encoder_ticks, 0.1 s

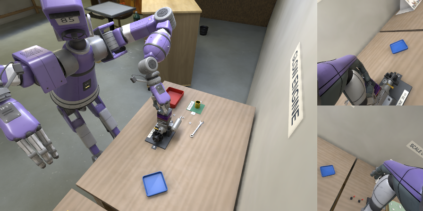R joints 29 113 20 105 105 -71 23, 447 -381 385, 0 0 -100, 100 0 0, 96, tips 15 -12 123, 21 106 124, 4 106 125, -13 107 122. L joints 144 41 -124 126 61 -55 82, 476 90 159, -1 1 -100, -97 24 2, 4, tips 18 -33 106, 18 -61 108, 6 -44 73, -10 -40 65. Torso joints 442. Base. Camera 876 -425 796, -46 58 -68, 79 61 -1
2375,3330,2279,3241,3246,1236,2306,96,15,-12,123,21,106,124,4,106,125,-13,107,122,3685,2514,637,3477,2744,1420,2978,4,18,-33,106,18,-61,108,6,-44,73,-10,-40,65,442,0,0,2048

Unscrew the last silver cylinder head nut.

2375,3330,2279,3240,3246,1236,2306,96,15,-12,123,21,106,124,4,106,125,-13,107,122,3703,2559,600,3436,2851,1599,2644,4,17,-33,106,18,-60,108,6,-44,73,-10,-40,65,442,0,0,2048
